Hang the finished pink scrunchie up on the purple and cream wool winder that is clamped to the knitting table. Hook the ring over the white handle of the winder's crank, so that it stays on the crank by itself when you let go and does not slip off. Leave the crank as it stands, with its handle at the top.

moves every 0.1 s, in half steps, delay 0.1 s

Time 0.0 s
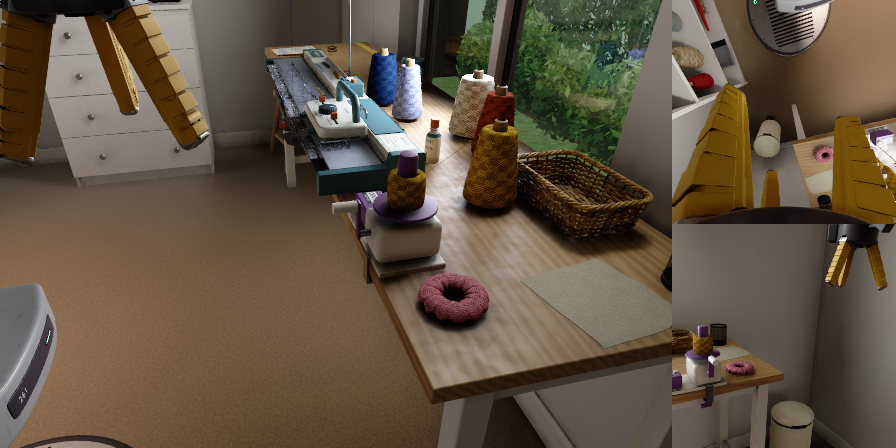C531 R458535338500600500477500597101e401507348

hold
R507504503
R513512506500496498500
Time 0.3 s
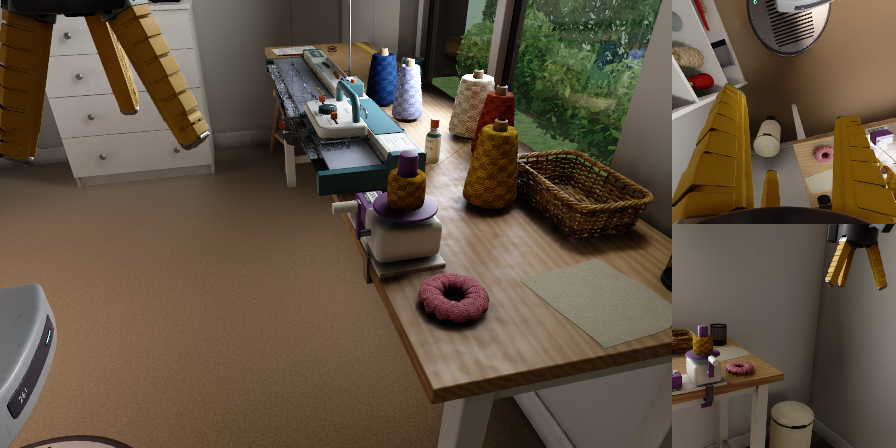C531 R458535338500600500477500597101e401507348

R531524516499492494500
R546538525498488490500
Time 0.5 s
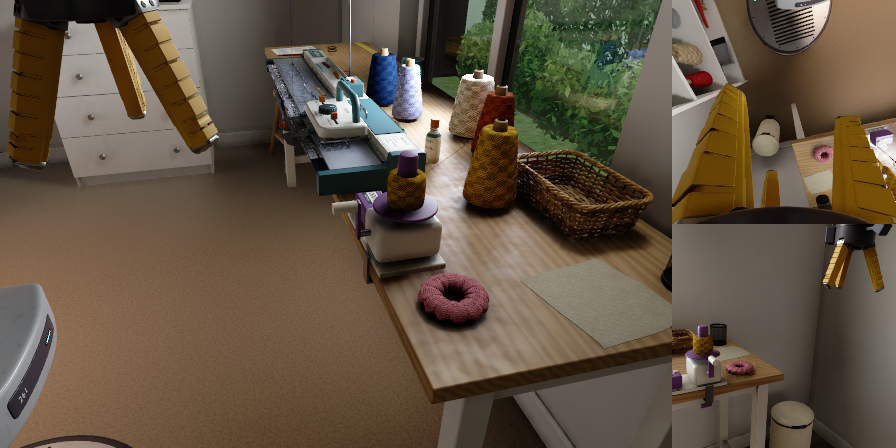C531 R460536339501600500475500597101e402507348

R564552535498486486500
R573558541498484484500
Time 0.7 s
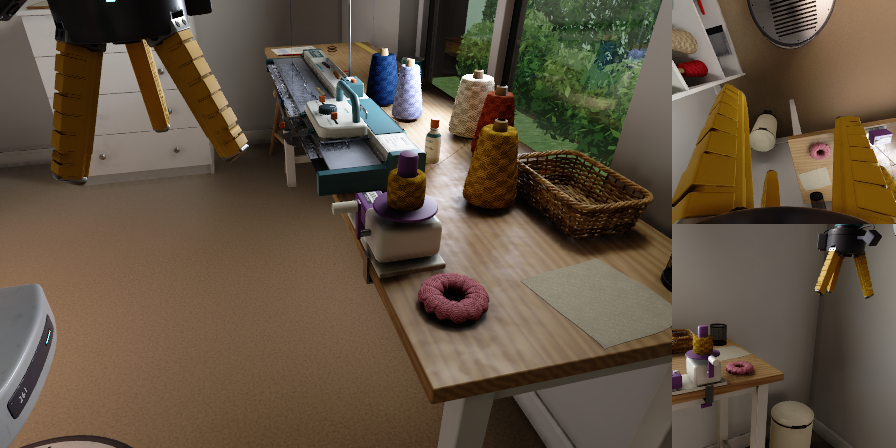C531 R465541342505600499471502596101e402507349

R580562544499484482500
R582564546499484482500
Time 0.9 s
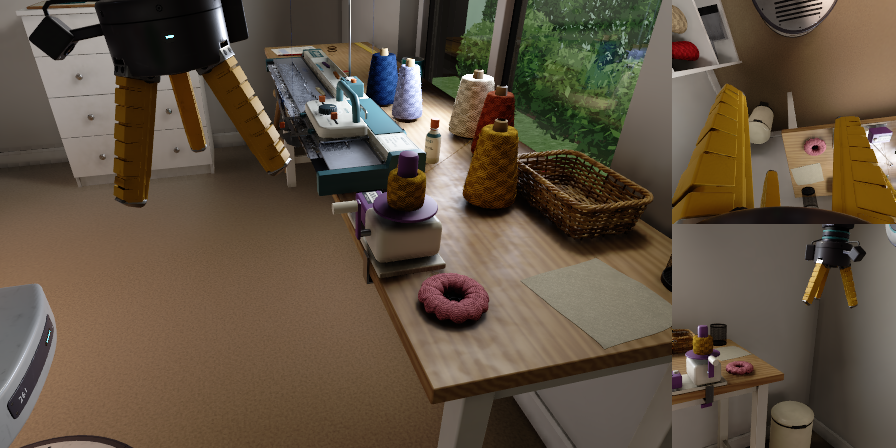C531 R474547347511599499465504594101e404508351

R582564546499484482500
R582564546499486482500
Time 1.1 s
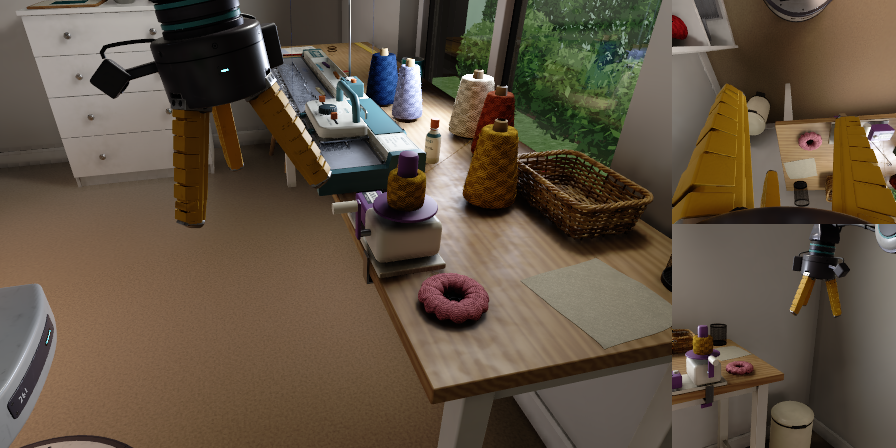C531 R482554352517599500460507592101e407510353

R582564546499486480500
R580564546499488480500
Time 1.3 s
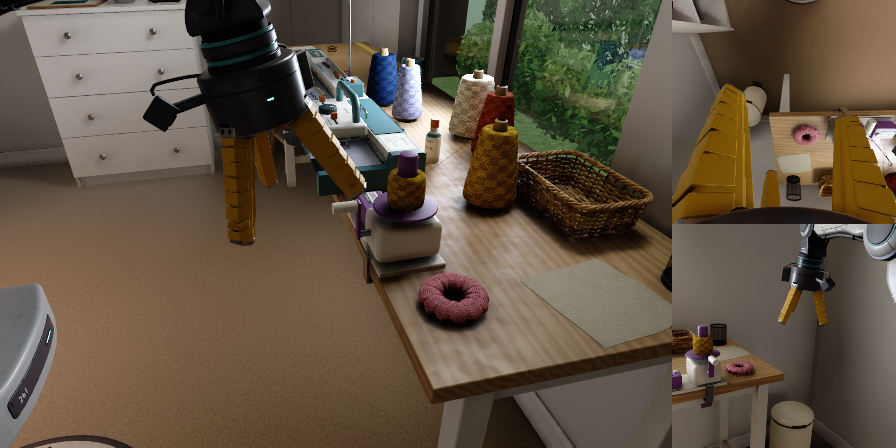C531 R491561356523597500456510589101e411512354

R580564546501488482500
R582564546501488482500
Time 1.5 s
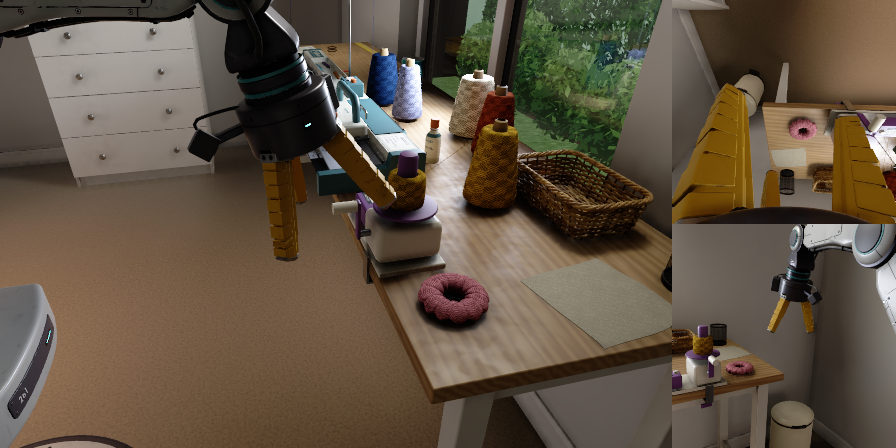C531 R499568361529596502453513587101e414515356

R582564546501488480500
R580564546501490480500
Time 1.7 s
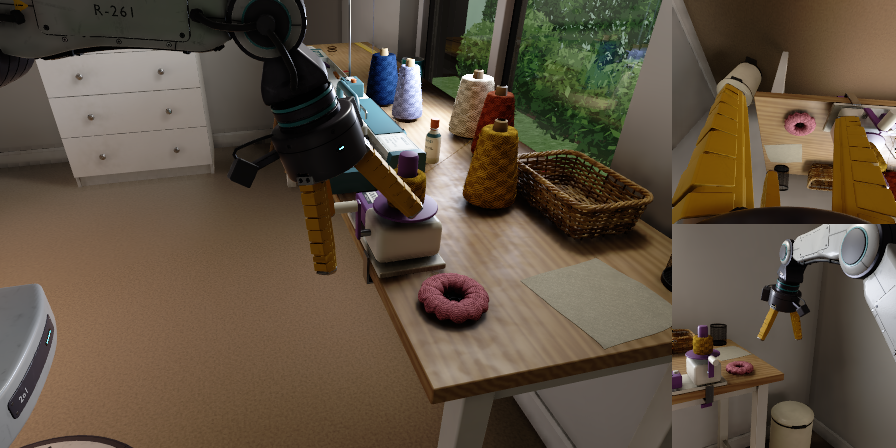C531 R508575366535594503450516585101e420519358

R580564546501490482500
R582564548501490482500
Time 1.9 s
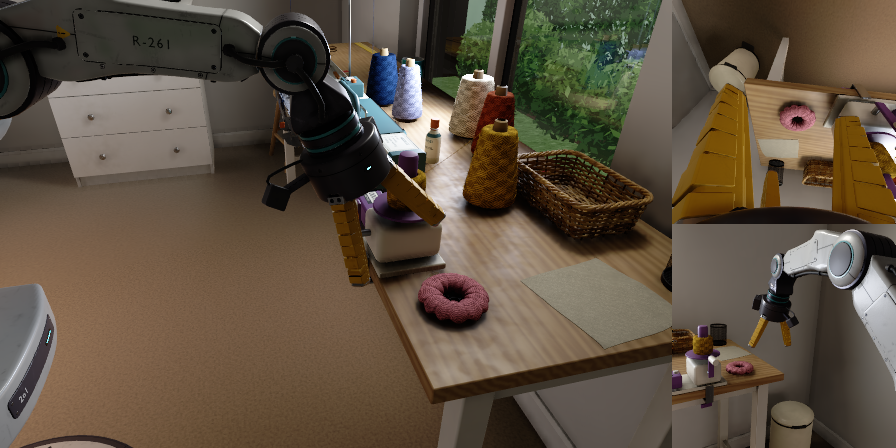C531 R516582371541591504448519583101e424523360

R582562546501490480500
R582562546501492480500
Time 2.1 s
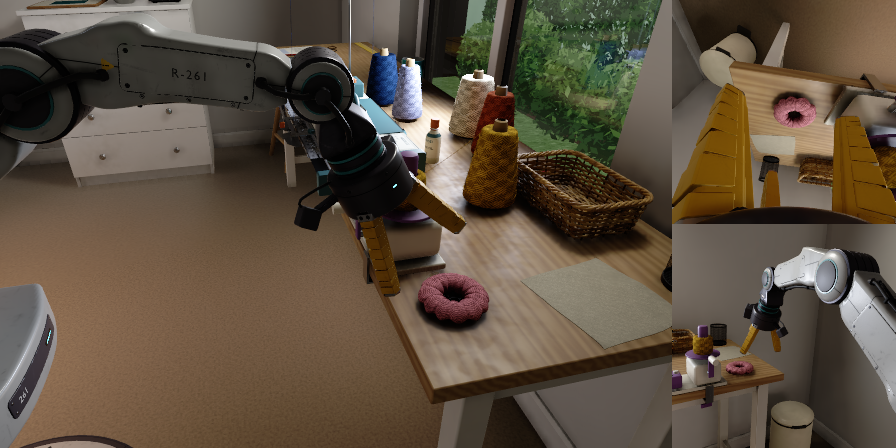C531 R525589376546589506446522581101e430530362

R575558543501492482500
R569552538502494484500
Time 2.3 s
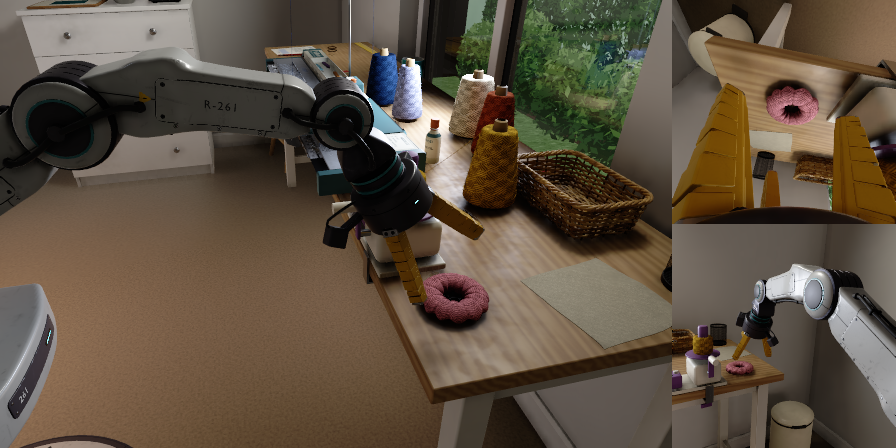C531 R534596381551585508445525580101e435538365

R553538528502496488500
R535526519501496492500
